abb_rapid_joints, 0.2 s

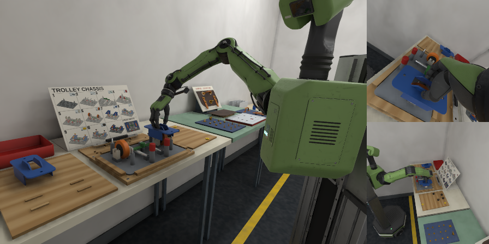R joints -35 133 92 44 92, 504 -334 123, -4 2 -100, 54 84 -1, 30, tips 15 25 124, 24 70 125, 6 70 125, -10 43 56. Torso joints 604. Base. Camera 313 544 383, 10 -96 -26, -99 -11 6
MoveAbsJ [-35.2,133.0,91.5,44.2,92.2], vmax, fine, tool0;
g_MoveTo 30.2;
Set_thumb [14.7,25.0,124.0];
Set_index [23.6,70.3,125.1];
Set_middle [6.2,70.3,125.2];
Set_ring [-10.1,43.3,55.6];
Set_torso [604.2];
Set_base [0.0,0.0,0.0];

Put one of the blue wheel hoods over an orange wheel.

MoveAbsJ [-35.3,132.8,91.9,43.3,91.9], vmax, fine, tool0;
g_MoveTo 15.6;
Set_thumb [17.9,51.6,115.3];
Set_index [22.6,57.0,121.2];
Set_middle [5.7,57.0,120.1];
Set_ring [-10.0,43.3,55.6];
